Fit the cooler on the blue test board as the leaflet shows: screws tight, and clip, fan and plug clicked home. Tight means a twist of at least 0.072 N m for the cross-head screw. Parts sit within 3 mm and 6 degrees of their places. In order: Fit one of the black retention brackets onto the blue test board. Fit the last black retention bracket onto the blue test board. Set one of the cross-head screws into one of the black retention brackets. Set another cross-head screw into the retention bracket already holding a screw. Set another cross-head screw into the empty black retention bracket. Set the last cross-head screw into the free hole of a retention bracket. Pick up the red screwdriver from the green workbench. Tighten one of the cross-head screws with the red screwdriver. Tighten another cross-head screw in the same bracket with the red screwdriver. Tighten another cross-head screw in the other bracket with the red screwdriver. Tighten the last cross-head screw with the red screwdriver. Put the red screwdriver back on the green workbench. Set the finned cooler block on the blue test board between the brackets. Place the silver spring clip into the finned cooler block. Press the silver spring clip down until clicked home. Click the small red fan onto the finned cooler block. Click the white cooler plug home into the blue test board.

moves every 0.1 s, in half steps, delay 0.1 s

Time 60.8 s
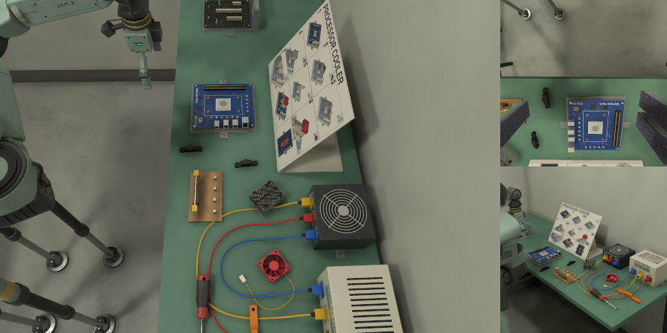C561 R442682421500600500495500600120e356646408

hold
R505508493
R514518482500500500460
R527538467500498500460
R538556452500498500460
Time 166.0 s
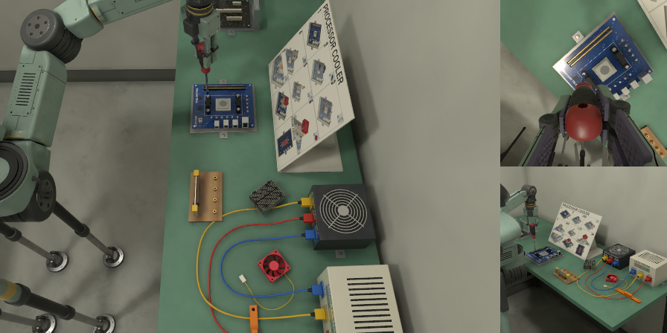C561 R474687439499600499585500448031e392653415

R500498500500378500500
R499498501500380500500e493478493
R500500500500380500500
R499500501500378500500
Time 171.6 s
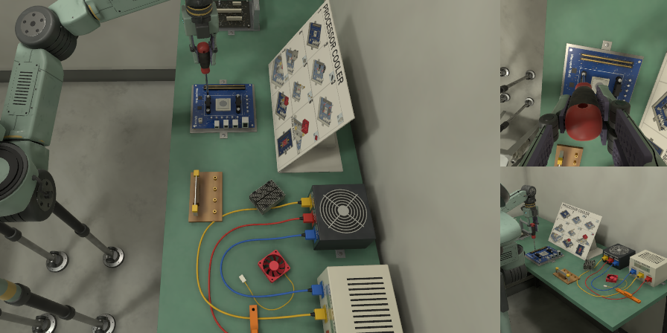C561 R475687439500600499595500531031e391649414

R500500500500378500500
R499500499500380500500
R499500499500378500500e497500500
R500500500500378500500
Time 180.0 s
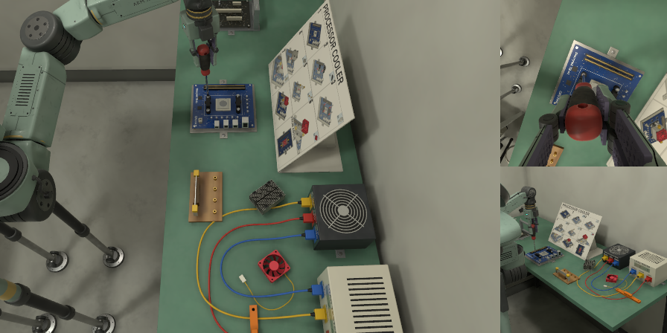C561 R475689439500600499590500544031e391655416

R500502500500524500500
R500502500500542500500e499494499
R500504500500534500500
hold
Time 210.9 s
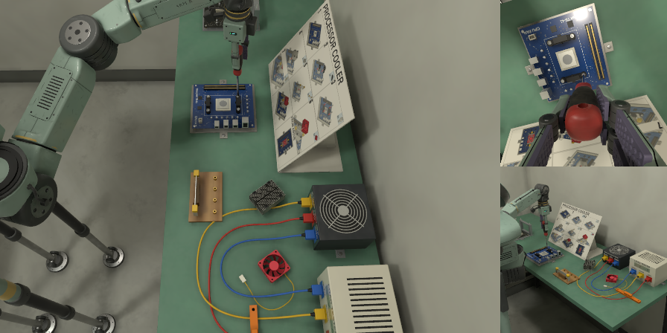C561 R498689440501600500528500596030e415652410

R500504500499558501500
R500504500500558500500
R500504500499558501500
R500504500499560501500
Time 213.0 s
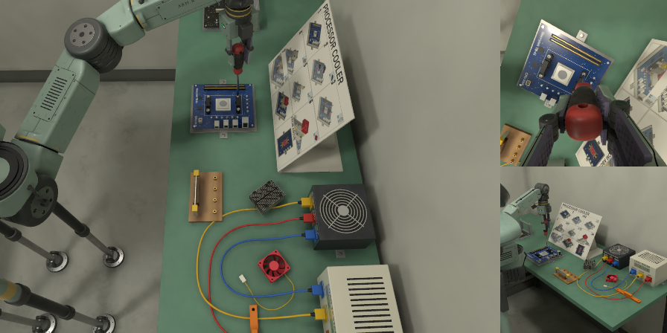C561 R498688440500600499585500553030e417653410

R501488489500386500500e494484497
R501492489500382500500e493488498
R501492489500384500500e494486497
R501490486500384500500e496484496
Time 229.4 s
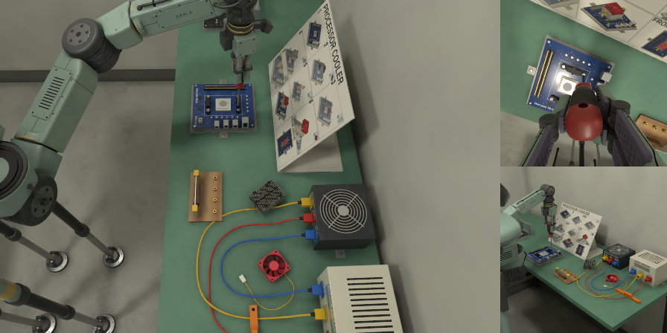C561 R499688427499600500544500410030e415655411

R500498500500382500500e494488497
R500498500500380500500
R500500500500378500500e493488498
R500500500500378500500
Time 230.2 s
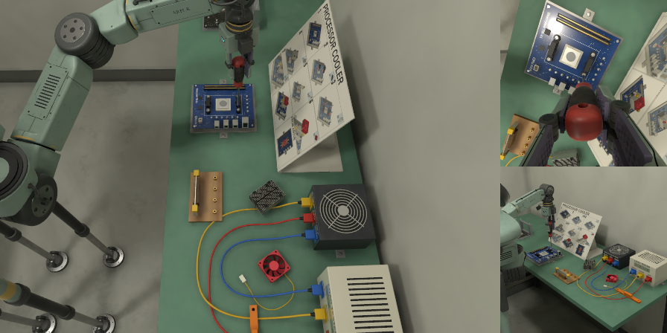C561 R499688427500600499584500554030e413651411

R500498500500378500500
R500498500500376500500
R500500500500376500500
R500500500500378500500
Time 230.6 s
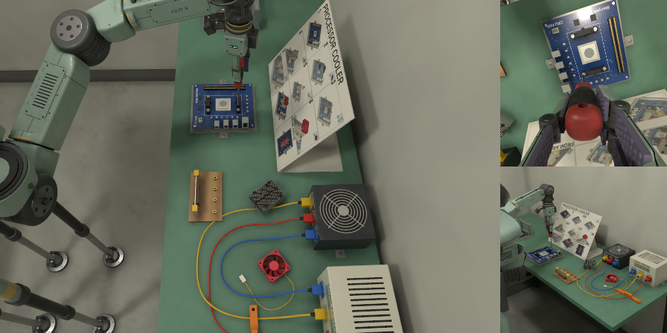C561 R499688427501600500513500599030e412648410

R500500500500378500500e497482494
R500500500500378500500
R500498500500376500500e500478492
R500500500500380500500
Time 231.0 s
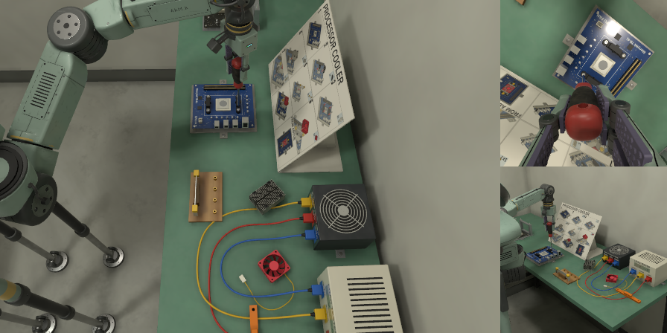C561 R499688427501600501432500573030e412645409

R500498500500378500500e501478489
R500500500500378500500
R500498500500380500500
R500500500500388500500e505512506
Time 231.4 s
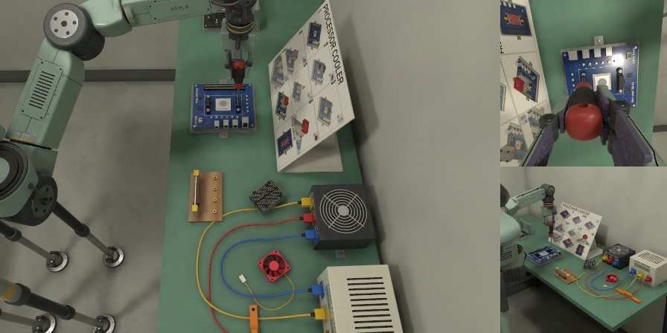C561 R499688427500600501400500496030e412642407

R500508500500426500500
R500516500500480500500
R500512500500542500500
R500504500500590500500
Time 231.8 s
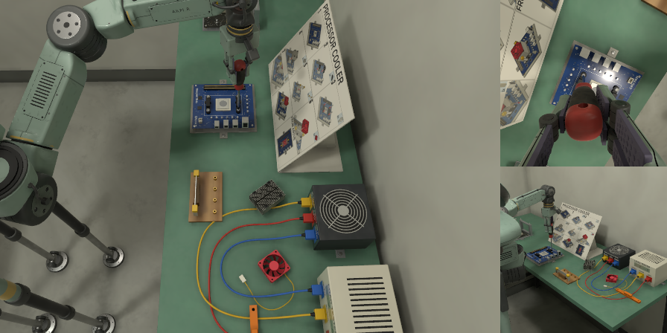C561 R499689427499600501409500459030e412644408

R500504500500616500500e500518508
R500504500500622500500
R500504500500622500500e498516507
R499504501500622500500
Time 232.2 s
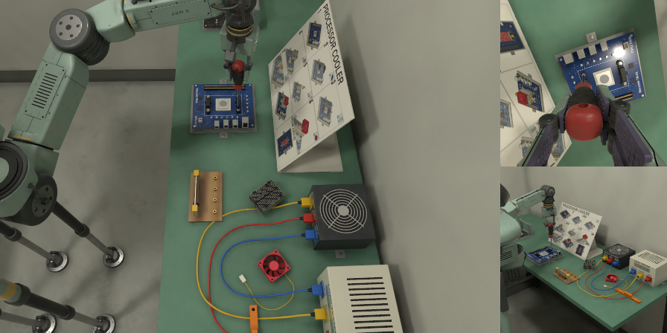C561 R499689427500600501407500538030e412647410

R499504501499624501500e497506503
R500504500500622500500
R500504500500622500500e500508503
R501504501499624501500
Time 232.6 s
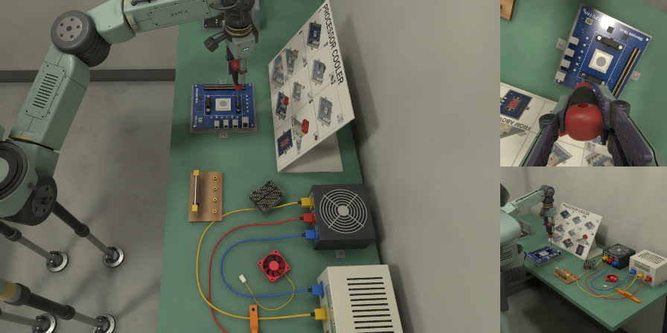C561 R498689427501600501468499595030e412649411

R501504501499624501500e506514503
R500504500500622500500
R500504500499622499500e501514504
R500504500499622499500
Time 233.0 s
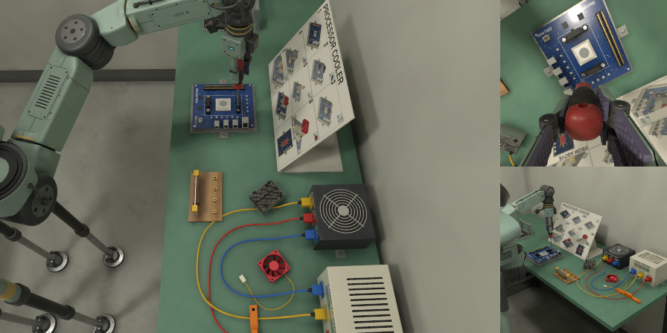C561 R499689427501600500553500585030e413652411

R500504500499620501500e507512502
R500504500499624501500
R500504500499622501500e506510500
R500504500499622501500e504502499
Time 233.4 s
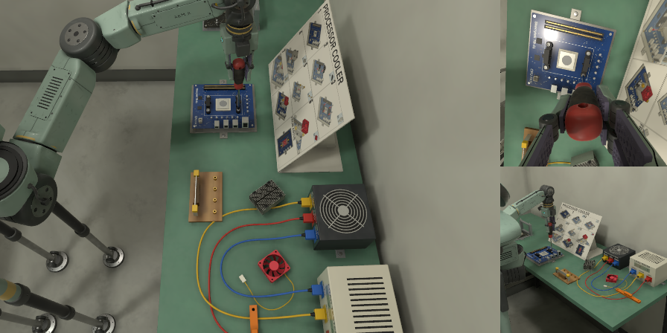C561 R499689427500600499599500515030e414655412

R500504500499624501500e500496497
R500504500499622501500
R500504500499624501500e506508500
R500504500499616501500
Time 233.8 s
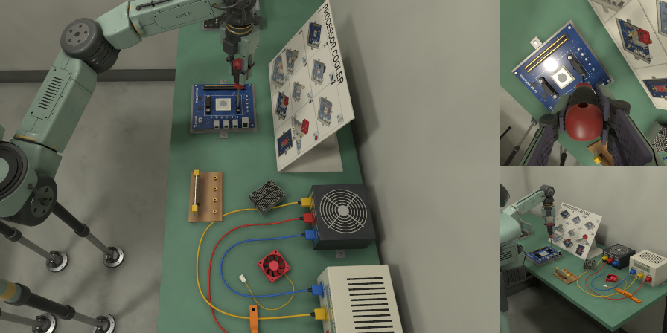C561 R499689427499600499575500433030e414655412

R499504499500572500500
R499504499500530500500
hold
hold
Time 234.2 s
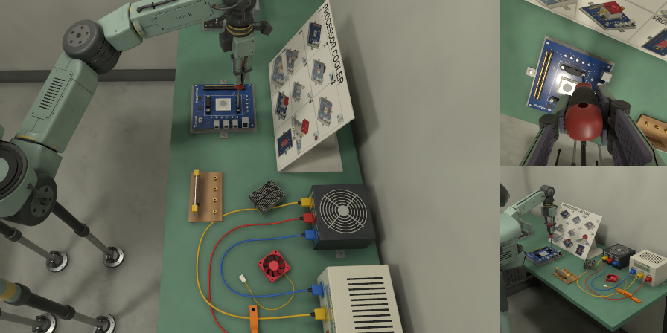C561 R499689427500600500540500408030e414657412

R500496500
R500488500500492503500
R500486500500452503500e503482492
R501492499500406500500e499484496
R500498500501382499500e494492500
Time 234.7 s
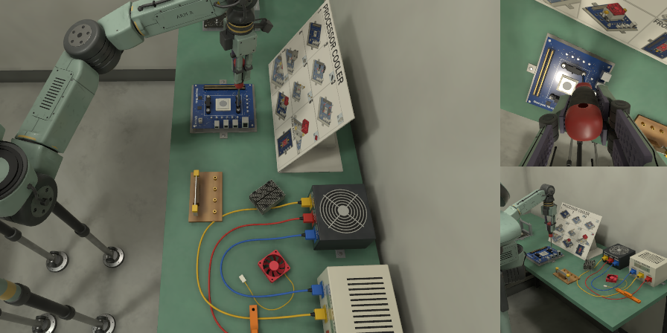C561 R499688427498600499551500414030e415655411

R500500500500380500500e494492500
R499500501500380500500
R499498501500378500500e493488498
R500500500500378500500
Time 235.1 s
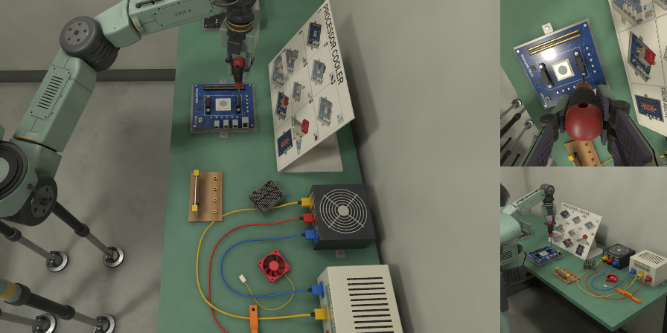C561 R499688427499600499598500481030e414653411

R501500499500378500500e494486497
R500500500500376500500
R500498500500378500500e493484495
R500500500500380500500
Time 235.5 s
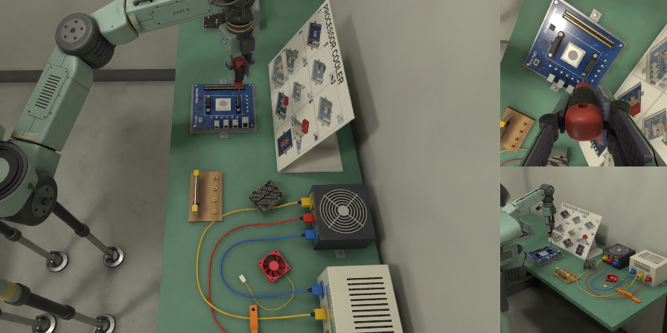C561 R499688427501600499577500564030e413651411

R499500499500378500500e496480496
R500498500500380500500
R500498500500378500500e497480494
R500500500500380500500
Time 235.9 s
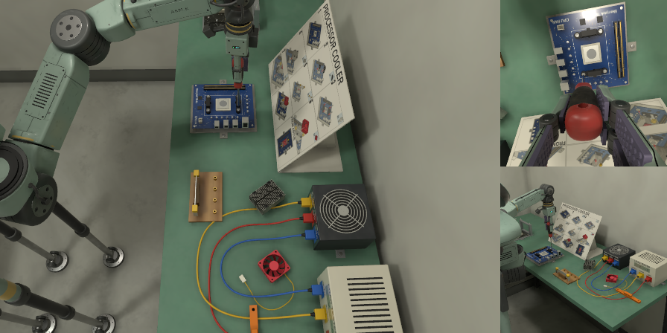C561 R499688427501600500501500600030e412648410

R500500500500378500500e498480491
R500500500500380500500
R500498500500378500500e502478490
R500500500500378500500
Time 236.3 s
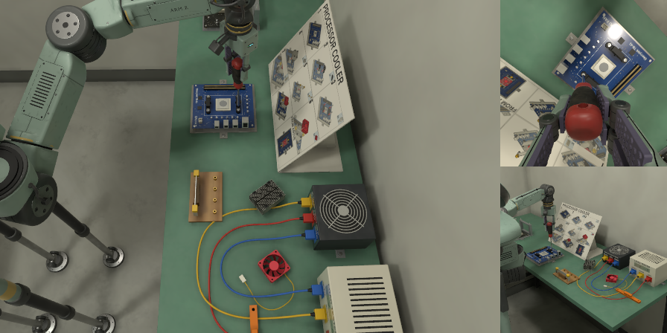C561 R499688427500600501425500566030e412644408

R500500500500378500500e503500500
R500500500500378500500
R500502500500386500500
R500506500501426501500
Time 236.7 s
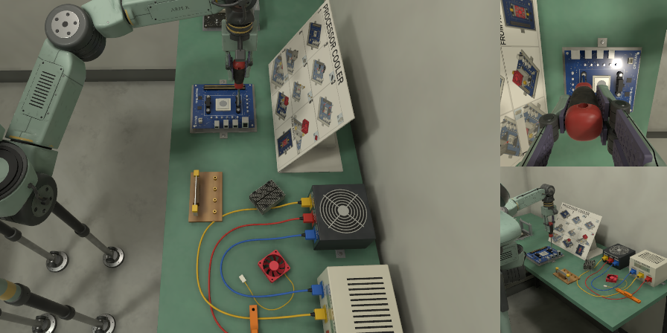C561 R499688427500600501401500485030e412643408

R500512500500478500500
R500512500500544500500e496506504
R500506500500592500500e497510506
R500504500500616500500
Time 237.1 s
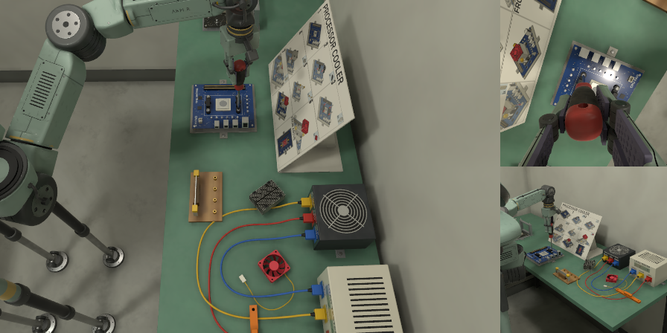C561 R499689427499600501406500466030e412643408

R500504500500622500500e498520510
R499504501500622500500
R499504501500622500500e497518508
R500504500499622501500
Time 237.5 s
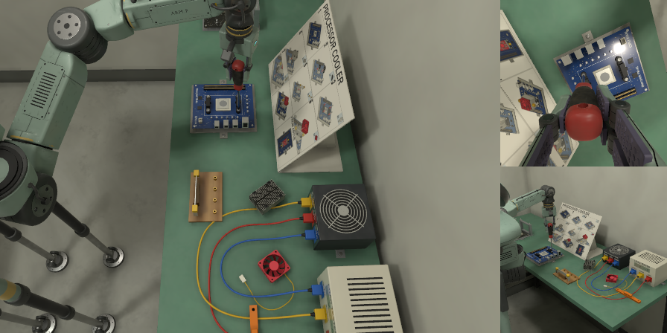C561 R499689427500600501412500547030e411647409

R500504500500622500500e501518507
R500504500500622500500e500506503
R500504500499622501500e501506501
R500504500499622501500
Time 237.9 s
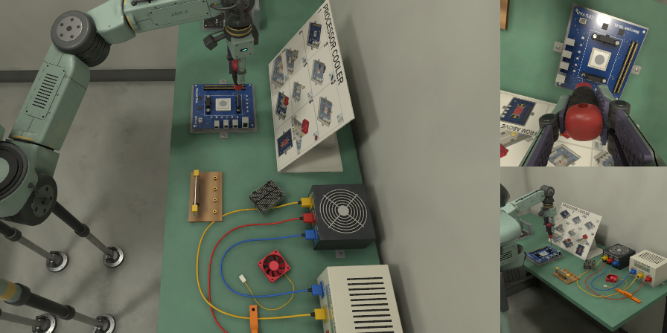C561 R499689427501600501479500598030e411649410

R500504500500626500500e505516506
R500504500499624499500
R500504500497624500500e506514503
R500504500499624501500
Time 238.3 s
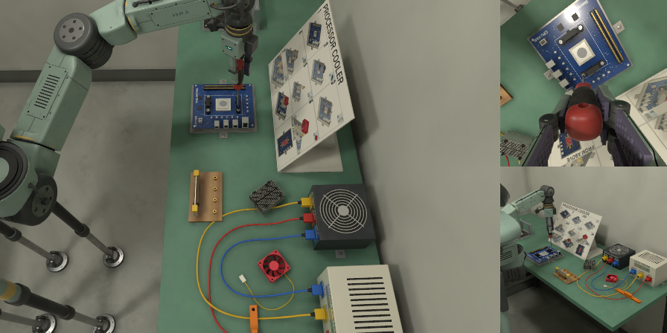C561 R499689427501600500561499579030e412652411

R500504500499624501500e503508500
R500504500499624501500
R500504500499626501500
R500504500499624501500e506510500
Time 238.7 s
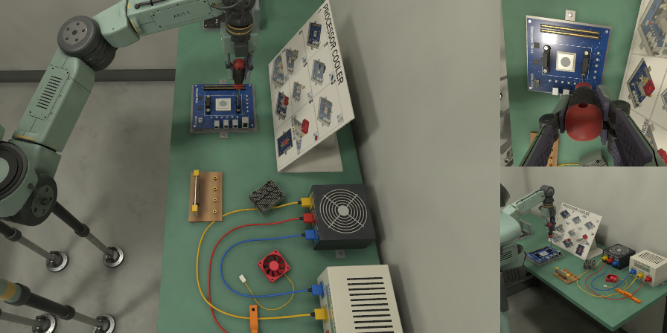C561 R499690427500600499600500505030e413654411

R500504500499624501500
R500504500499622501500
R500502500499616501500e506508500
R500496500500576500500
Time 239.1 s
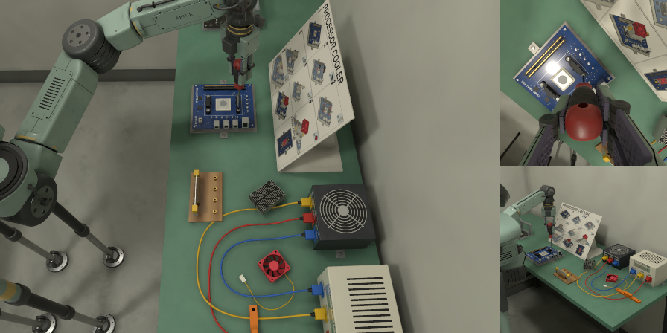C561 R499690427499600499568500427030e415656412

R499488499500524500500
R500486500500462500500
R500492500500416500500e500490497
R499500501500394500500e496490498
